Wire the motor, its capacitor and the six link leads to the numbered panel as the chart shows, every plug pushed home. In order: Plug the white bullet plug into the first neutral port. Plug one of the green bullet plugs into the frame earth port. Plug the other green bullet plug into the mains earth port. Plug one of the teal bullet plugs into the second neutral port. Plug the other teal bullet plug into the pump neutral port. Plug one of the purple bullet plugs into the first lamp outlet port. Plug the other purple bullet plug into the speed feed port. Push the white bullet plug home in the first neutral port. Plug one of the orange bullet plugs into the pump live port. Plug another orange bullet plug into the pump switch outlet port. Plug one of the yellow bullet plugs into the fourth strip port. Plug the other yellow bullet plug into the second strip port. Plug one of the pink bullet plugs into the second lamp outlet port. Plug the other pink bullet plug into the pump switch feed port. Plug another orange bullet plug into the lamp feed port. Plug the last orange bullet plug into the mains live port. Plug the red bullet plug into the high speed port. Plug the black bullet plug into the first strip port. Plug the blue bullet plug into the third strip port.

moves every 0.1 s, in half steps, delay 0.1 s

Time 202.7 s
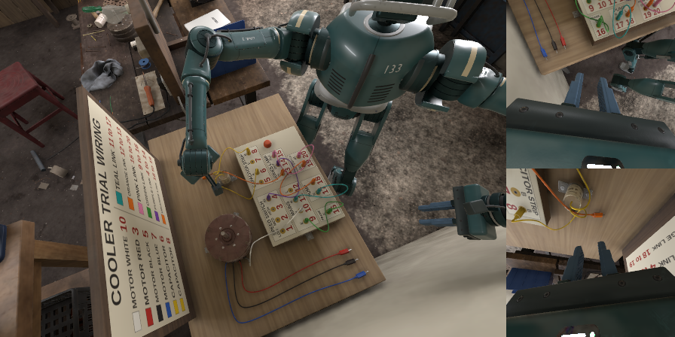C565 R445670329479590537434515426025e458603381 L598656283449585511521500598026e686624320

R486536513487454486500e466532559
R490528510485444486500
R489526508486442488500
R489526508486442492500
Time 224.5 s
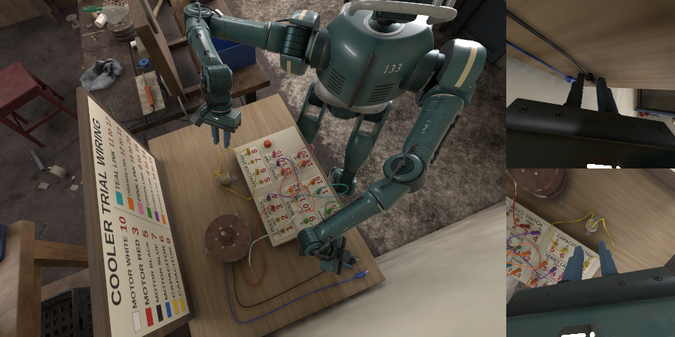C565 R463656341487595471408499539025e447614427 L566707256568570479530499595018e586641307

hold
hold
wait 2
L496468503497498507500
L489432508495496515500e539426467
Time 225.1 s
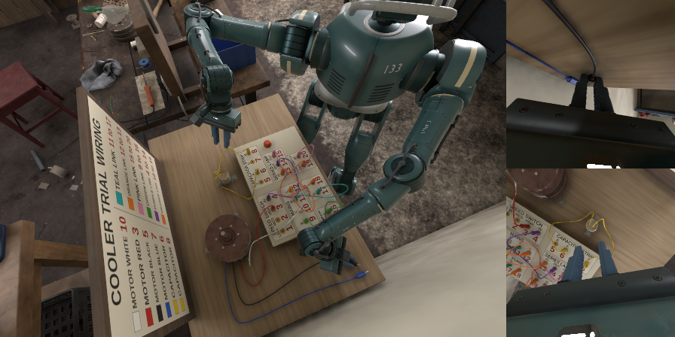C565 R463656341487595471408499539025e447614427 L566707256568570479530499595013e586641307

L481404518487490531500
L471398530479484544500
L462396535478480557500
L455402543477476567500e590418482
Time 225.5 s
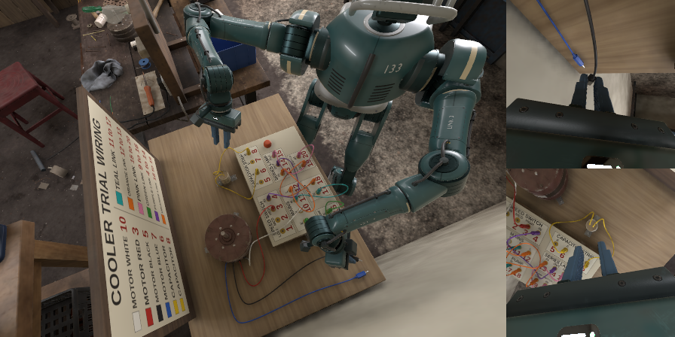C565 R463656341487595471408499539025e447613427 L562690260554581475522515596013e599623299

L452414547480472571500
L446420550484470572500
L442432553489470573500
L437438556491472575500
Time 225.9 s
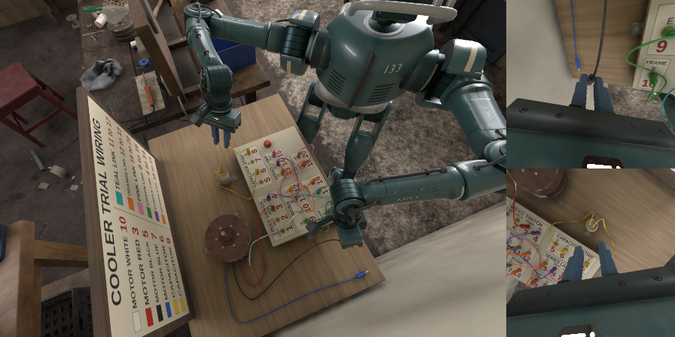C565 R463656341487595471408499539025e447614427 L551671270515593467490534593013e617609297

L432446563495472574500
L427452570501474573500e528500499
L420462577504476570500e508506499
L415472580506478566500e483516497
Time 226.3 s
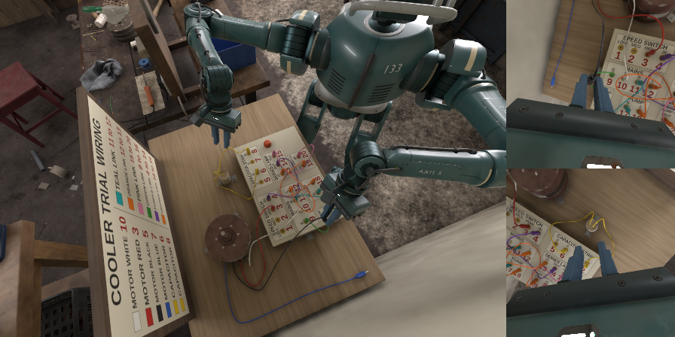C565 R463656341487595471408499539025e447614427 L536658283471587461454523586013e627608296

L410488587505484552500e449518499
L408502589504492534500e420514506
L412522587503496516500
L415540582
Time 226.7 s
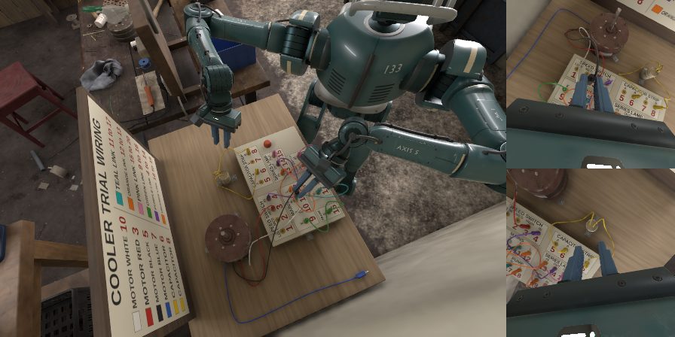C565 R463656341487595471408499539025e447614427 L517655301445572458439500579013e616611296

L424558576500500502500
L431570571e410534532
L443582557
L457590544
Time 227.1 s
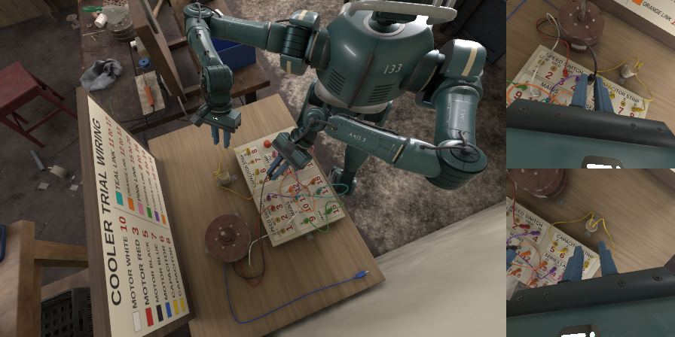C565 R463656341487595471408499539025e447614427 L500667318444571458438498579013e594617302

L474586527
L486574513e478542512
L495544505e491520506
L500516502
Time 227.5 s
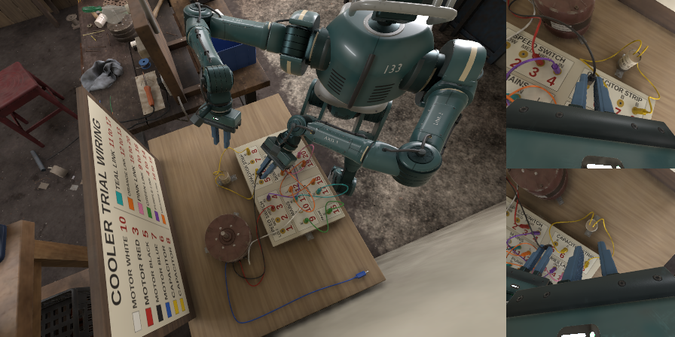C565 R463656341487595471408499539025e447614427 L493685324444571458438498579013e584628307

hold
hold
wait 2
L501510496
L501518492
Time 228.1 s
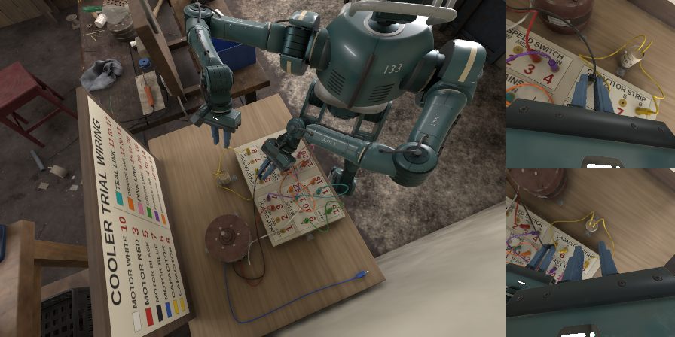C565 R463656341487595471408499539025e447614427 L493687325444571458439498579013e584629307

L501518494
L500510498500502500500
L500508500
L500508500
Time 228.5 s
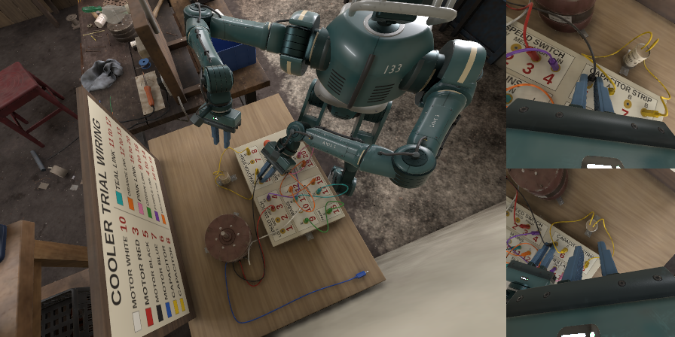C565 R463656341487595471408499539025e447614427 L493690324444571458439498579013e584631307

L500508500
hold
hold
hold
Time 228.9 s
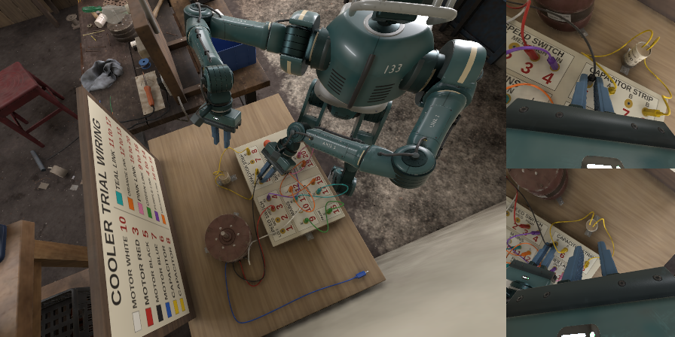C565 R463656341487595471408499539025e447614427 L493691324443571459439498579013e584631307

L500510498
L500518500
L500524498
L500522498
L500524498
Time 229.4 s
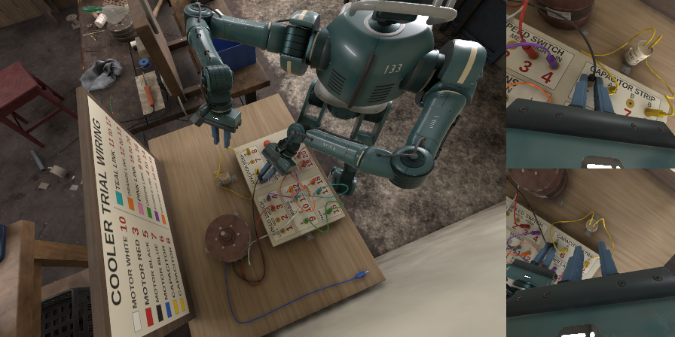C565 R463656341487595471408499539025e447614427 L493692324443571458439498579013e584633307

L500526498
hold
L500518498
L500510498
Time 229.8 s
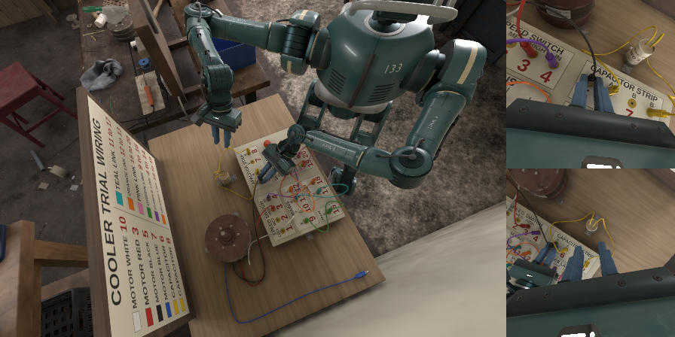C565 R463656341487595470408499539025e447614427 L493694324442570458439498579013e584634307

L500502498
L500500498
Le494490503
hold
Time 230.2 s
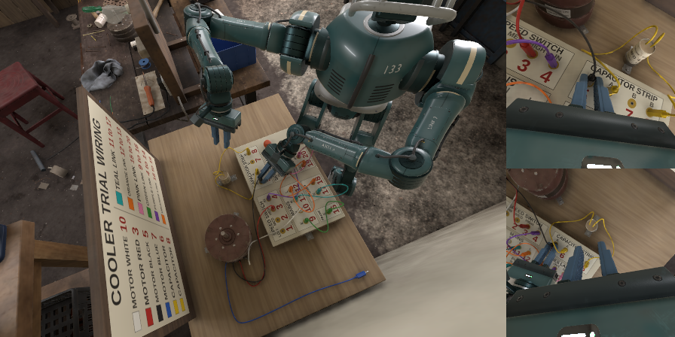C565 R463656341487595471408499539025e447614427 L493693324443571458439498580013e584634307

hold
L500500500500500500513
hold
hold
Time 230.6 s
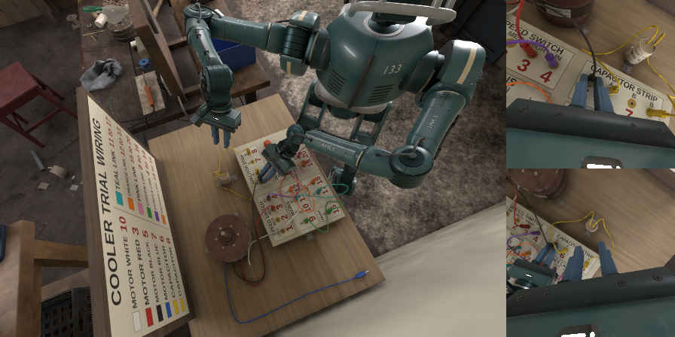C565 R463656341487595471408499539025e447614427 L493693324443571458439498579016e584632307

hold
L502496502
L514468510500500498500
L529434515499500496500
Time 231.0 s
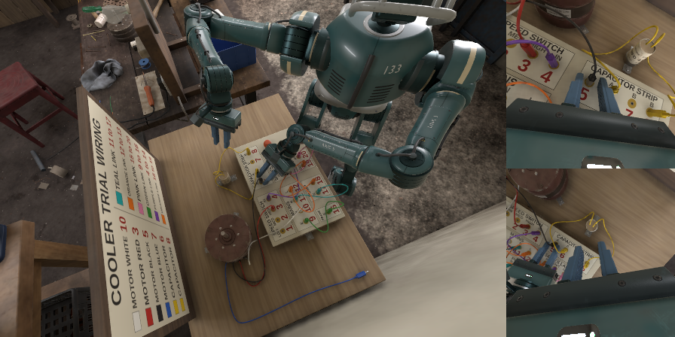C565 R463656341487595471408499539025e447614427 L493693324443571458439498579026e584632307

L540410509495504485500
L546402496493508471500e519416495
L555410468493512459500e533412492
L567426441494516452500
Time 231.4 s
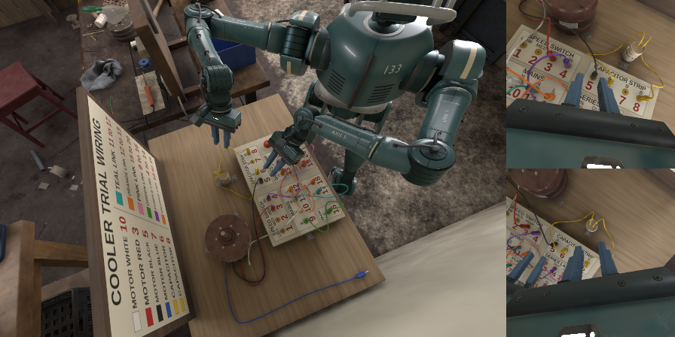C565 R463656341487595471408499539025e447614427 L501676325451576458442507581026e588619305

L575450420494520446500
L579470409495522440500
L582486400496526434500
L579498399500528433500
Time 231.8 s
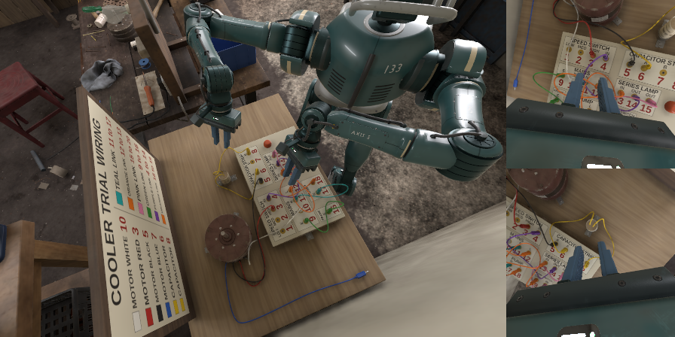C565 R463656341487595471408499539025e447614427 L517664310477589460462530588026e598607303

L581508396504528432500
L581516398506526432500e498502500
L578524403510526433500e486510502
L576530401513526435500e482520503
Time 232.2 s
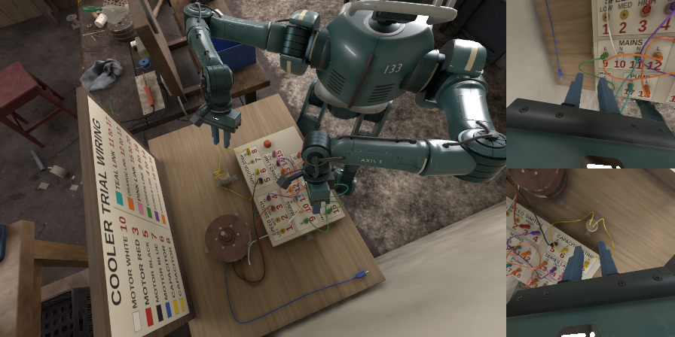C565 R463656341487595471408499539025e447614427 L535665289515592464498536593026e601607302

L576538403516524440500e478530502
L573544406516522444500
L571552408516518451500
L564560415515516459500
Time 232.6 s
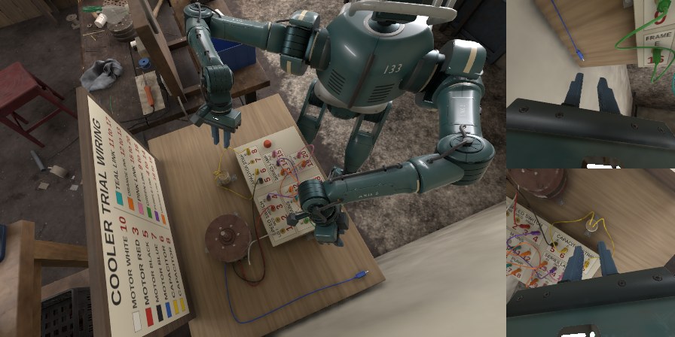C565 R463656341487595471408499539025e447614427 L552673268549582470529517594026e596613302

L558568425511512470500
L549576434507508481500
L532576454503504491500
L519570472
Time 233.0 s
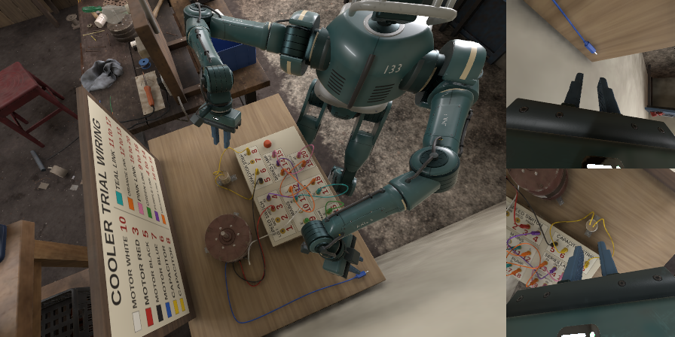C565 R463656341487595471408499539025e447614427 L565687252564572473539500592026e592627302

L508544488
L501514496
hold
hold
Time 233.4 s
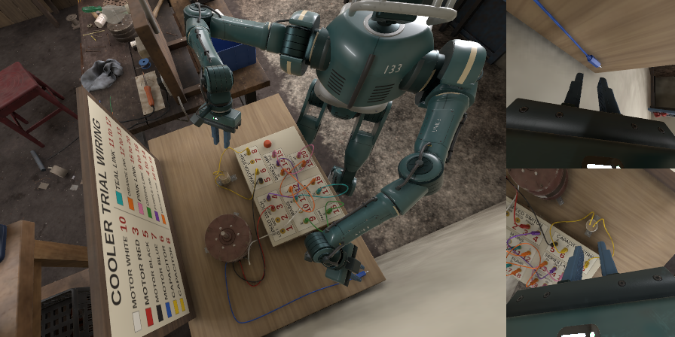C565 R463656341487595471408499539025e447614427 L568696248565571473539499592026e591634303

L511526496498500500512
L523548494500498500500e504520499
L523550494
L515536493
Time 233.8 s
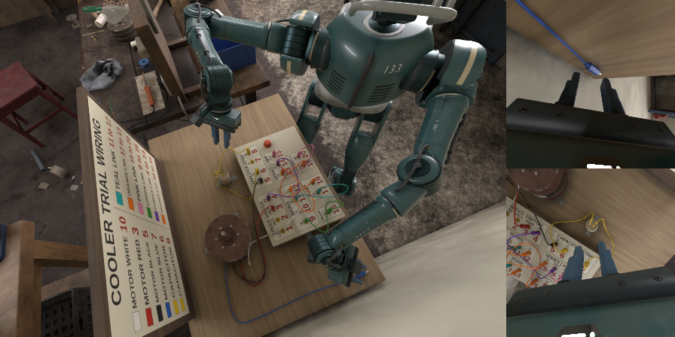C565 R463656341487595471408499539025e447614427 L571703247565571473539499592038e591636303

L509524494
L506514497
L502506500
hold
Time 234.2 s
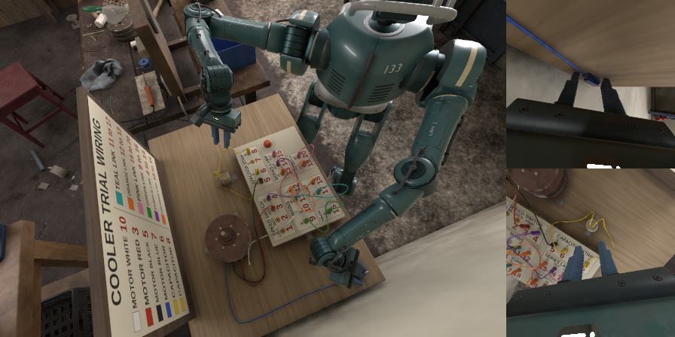C565 R463656341487595471408499539025e447614427 L572707246565571473539499592037e591640304

L502504500
hold
L502504500500500500463
hold
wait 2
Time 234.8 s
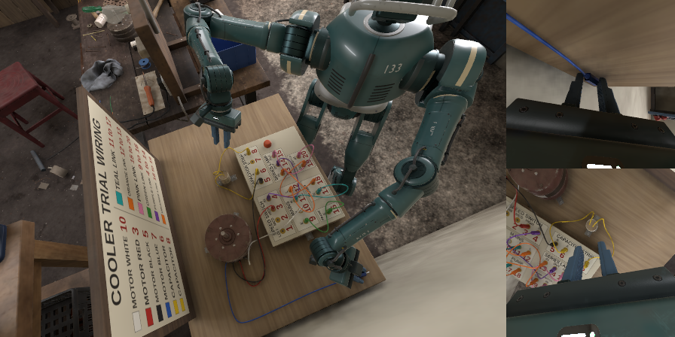C565 R463656341487595470408499539025e447614427 L573707247565571473539500592021e591640304

hold
hold
hold
hold
L495466507
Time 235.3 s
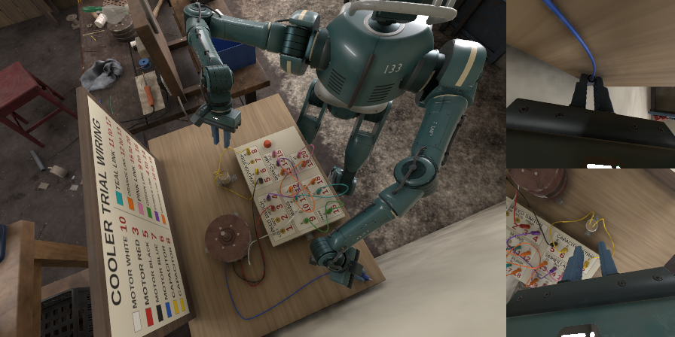C565 R463656341487595471408499539025e447614427 L573707247565571473538499592013e591640304

L488428514500500502500
L476402527502498510500
L465400541503498518500
L455398553505498526500e535416490
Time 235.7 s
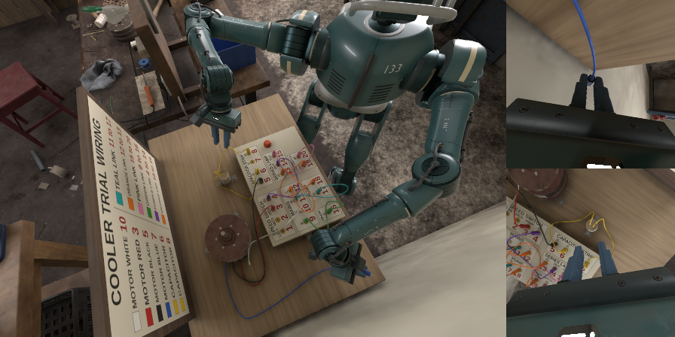C565 R463656341487595471408499539025e447614427 L569692251562574474538501592013e596630301

L448406562508496531500e532424496
L439410570509496537500e530436499
L434422577511496539500e527450501
L427430582512494543500
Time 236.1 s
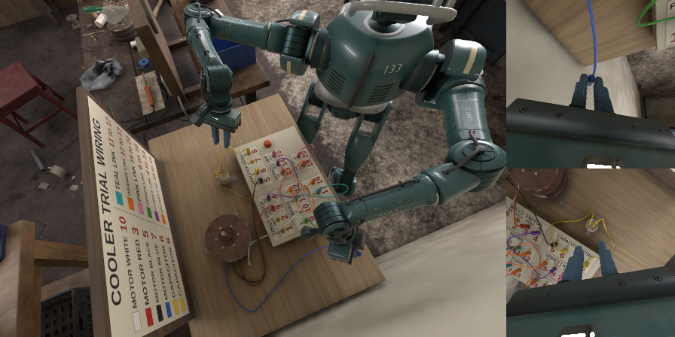C565 R463656341487595471408499539025e447614427 L557672264542588478536506593013e603614299

L422438587512494547500
L421448591515494548500
L417456594515494548500e516488499
L414468597515494550500e510494498
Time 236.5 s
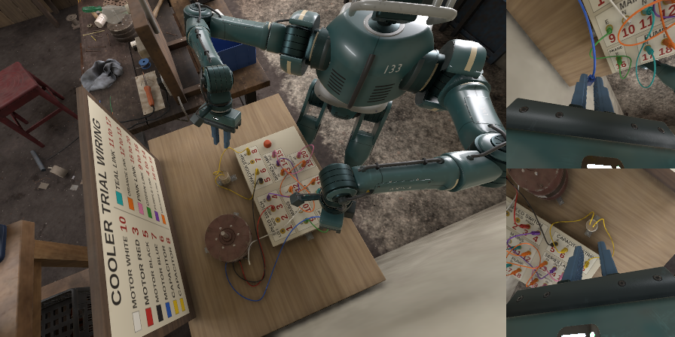C565 R463656341487595471408499539025e447614427 L540659283510599487529509595013e608607299

L414478599515494550500e509504496
L412488601517494550500e501520494
L412496599519496547500e493526495
L410506599519496547500e485530497
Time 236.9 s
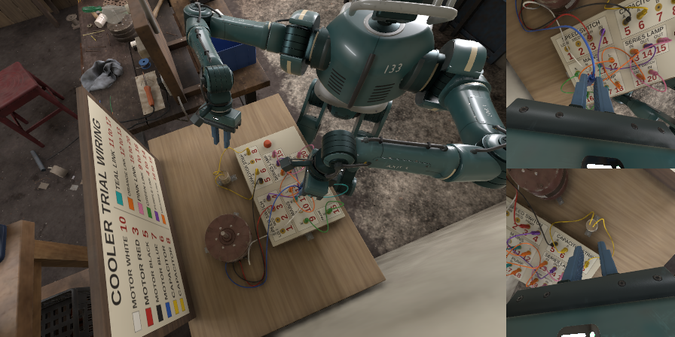C565 R463656341487595471408499539025e447613427 L521655304475597497521509597013e609608299

L412516599516496544500e479536498
L416528598516496542500e468540502
L417540594515496538500
L422554589514498534500
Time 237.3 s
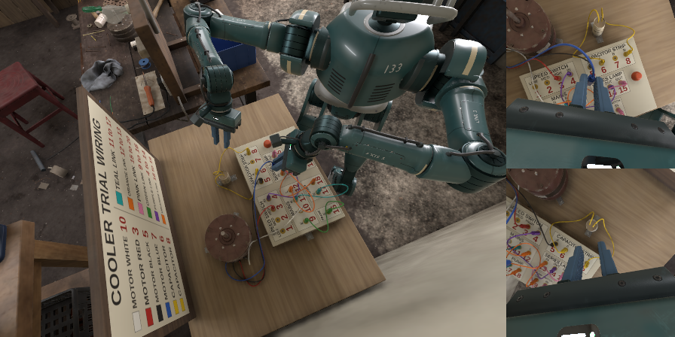C565 R463656341487595471408499539025e447613427 L503659324447584505516504599013e604615299

L428566586512498530500
L440576572508498521500
L452586559504500513500
L466586539e461554523
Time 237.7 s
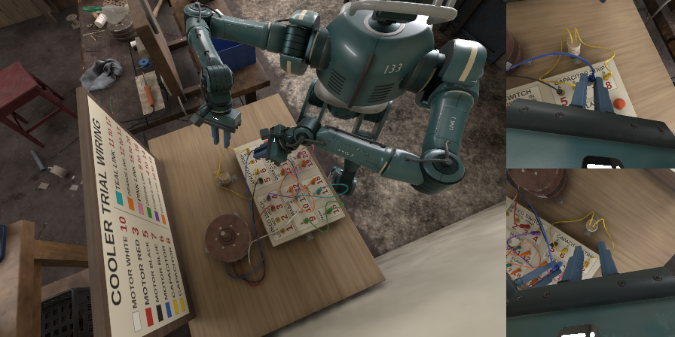C565 R463656341487595471408499539025e447613427 L488674341432573510514500599013e594627302

L480574522e478544516
L492544510e491524508
L499518504
hold
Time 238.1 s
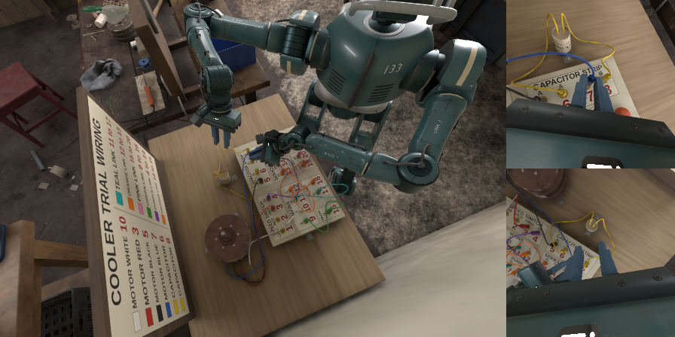C565 R463656341487595471408499539025e447614427 L484686345431571510514500599013e588636305

hold
L500508498502500502500
L501516496
L501516496500498502500
L500510500
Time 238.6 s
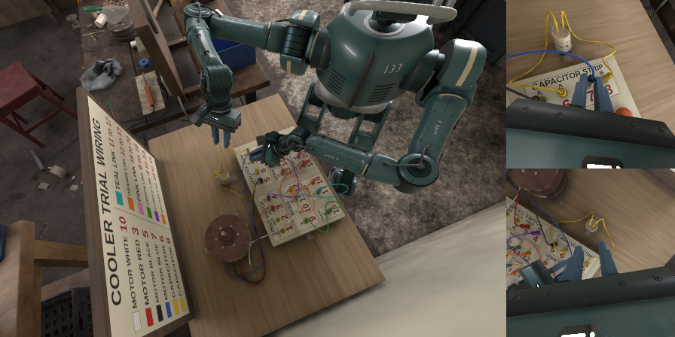C565 R463656341487595471408499539025e447614427 L485688344430571511514499599013e589638305

L500510502
L500510500
hold
hold
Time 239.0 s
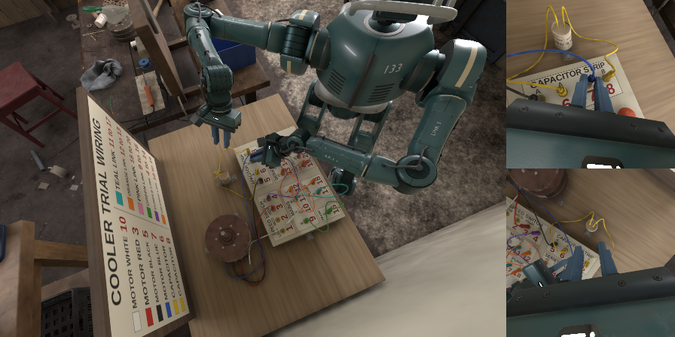C565 R463656341487595471408499539025e447613427 L485690344430570510514499599013e589639305

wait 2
L500512500
L500518500
L500522500
L500524500
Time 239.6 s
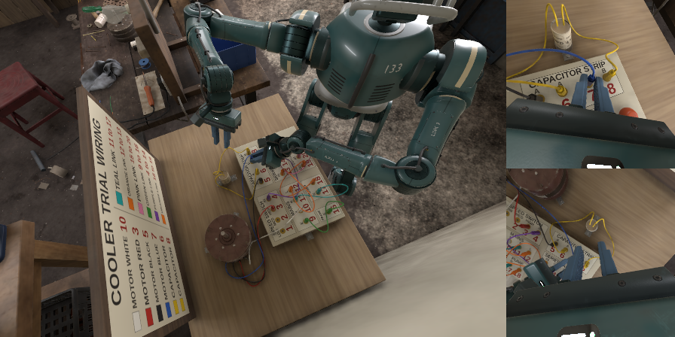C565 R463656341487595471408499539025e447613427 L485691344429570510514500599013e589640305

L500526500
L500526498
L500520500
hold
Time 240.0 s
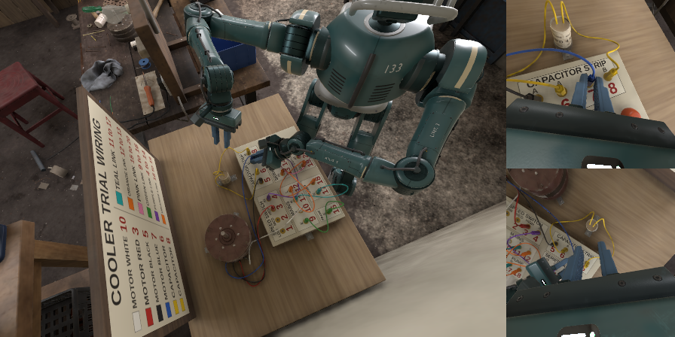C565 R463656341487595471408499539025e447613427 L485693344428569510514500599013e589642305

L500512500
L500504500
L500502500
hold
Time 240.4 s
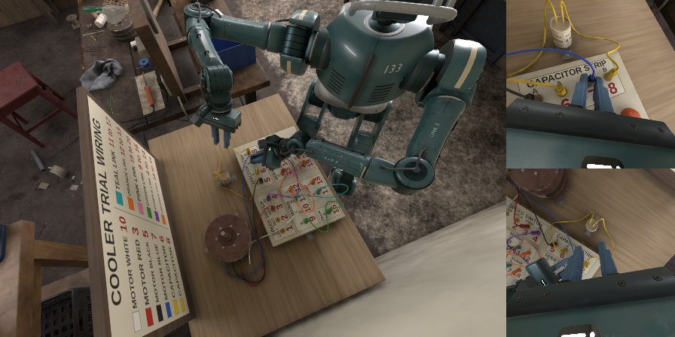C565 R463656341487595471408499539025e447614427 L484693344429570510514499599013e589642305

hold
hold
L500502500500500498528
hold
hold
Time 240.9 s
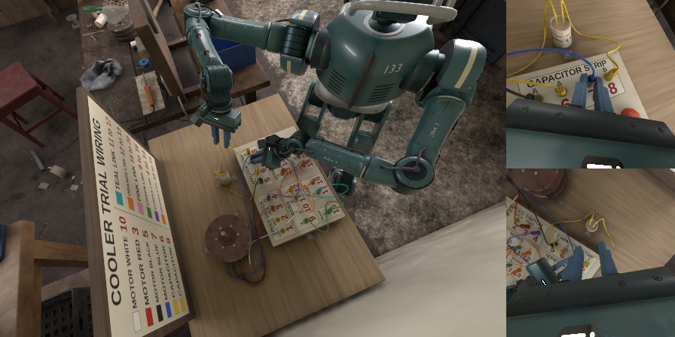C565 R463656341487595471408499539025e447614427 L485693344430570510514499599017e589642305

hold
hold
hold
L504494499
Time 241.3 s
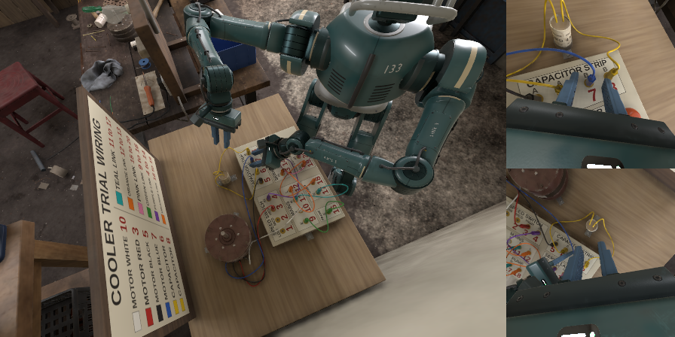C565 R463656341487595471408499539025e447613427 L484693344430571510514499599041e589641305

L518468497
L533436492e530458476
L547414488503494495500e532440476
L554406482508484488500e535432478
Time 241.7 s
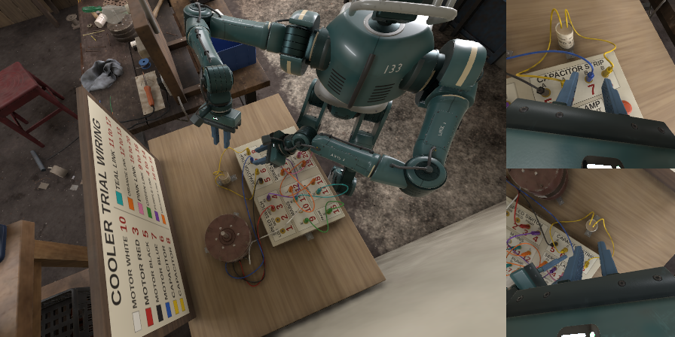C565 R463656341487595471408499539025e447613427 L490683343430571510513499599041e592637303

L567412476511478484500e543432480
L580420468511474482500
L592434457511470480500
L603450451512466478500
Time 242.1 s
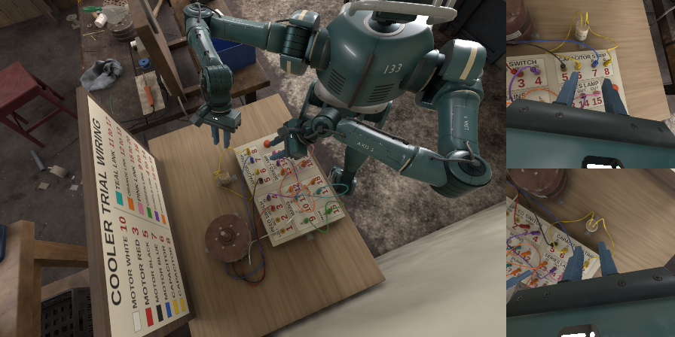C565 R463656341487595471408499539025e447614427 L505665338437578504495491599041e602623298

L607466449512462478500e583460485
L610474446510458478500e584462491
L612482446508456478500e583468497
L614486443508454478500e587476501
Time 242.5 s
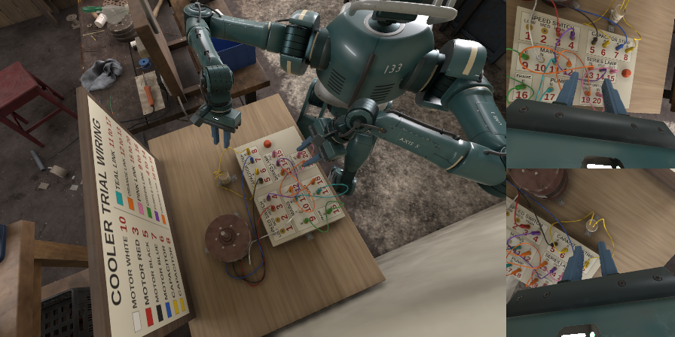C565 R463656341487595470408499539025e447613427 L529657327450587494465486593041e620614295

L616490443507452481500e589478507
L614492443505452481500
L612496444501454484500
L614498443500456486500
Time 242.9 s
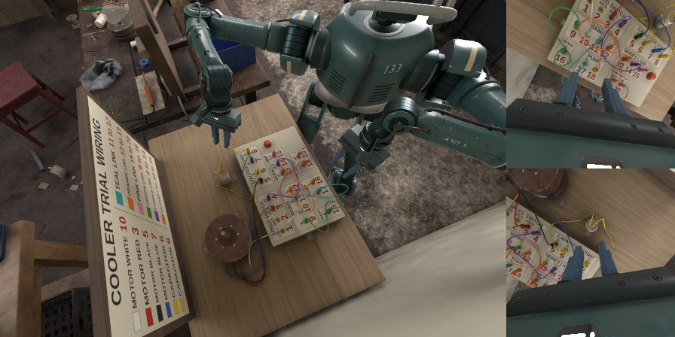C565 R463656341487595470408499539025e447614427 L553655315466593484434489575041e639610297

L616500443500458486500
L614500443498460488500
L614502443496464491500e596512540
L612504446497470492500e596516548
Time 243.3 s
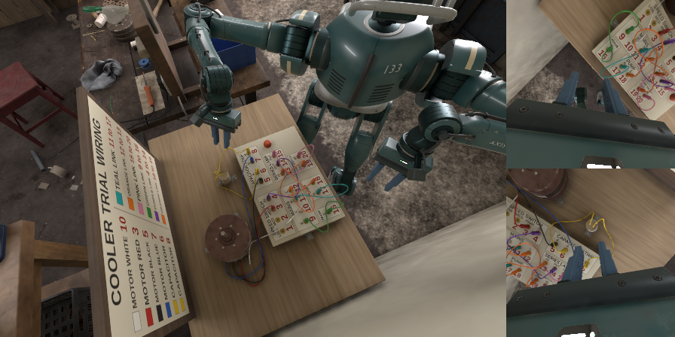C565 R463656341487595471408499539025e447614427 L578655304480595475414496552041e659611302

L607504449497478494500
L599504450497486496500
L586506458
L571506465500498498500
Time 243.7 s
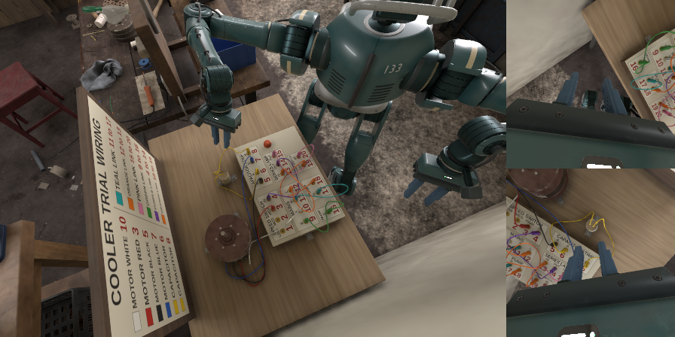C565 R463656341487595471408499539025e447614427 L600656293486595470408499539041e679616314

L539504481
hold
hold
L500500500
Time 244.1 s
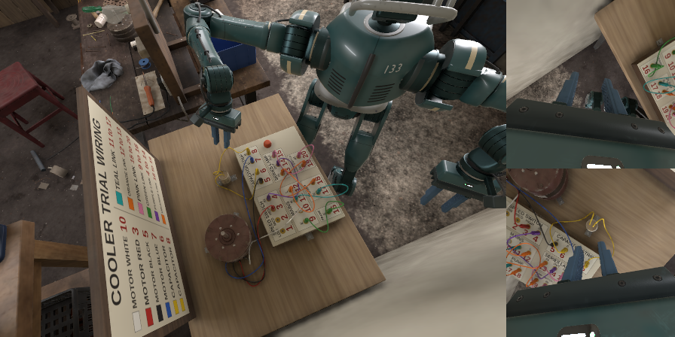C565 R463656341487595471408499539025e447614427 L607656290487595470408500539041e686620321

hold
hold
hold
hold
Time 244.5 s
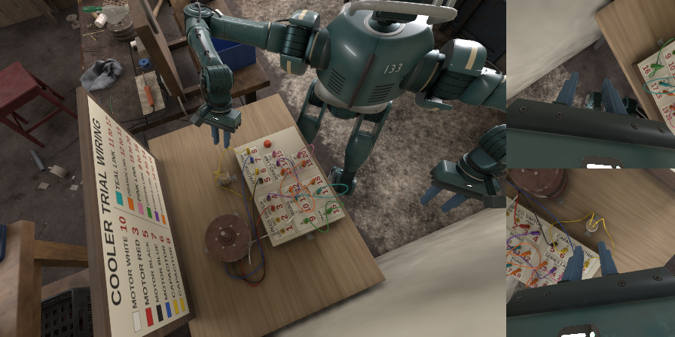C565 R463656341487595471408499539025e447613427 L608656290487595470408500539041e686620321

hold
hold
hold
hold
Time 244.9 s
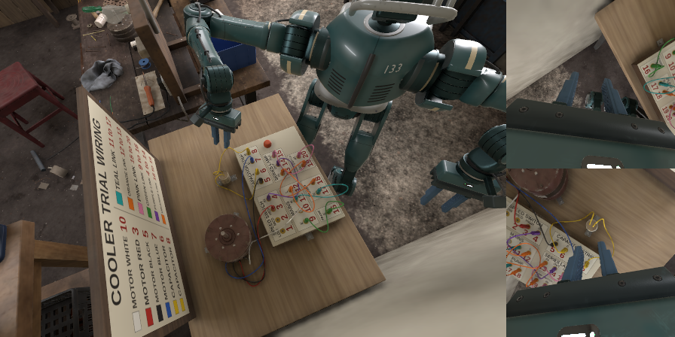C565 R463656341487595471408499539025e447613427 L608656290487595470408500539041e686620321

done
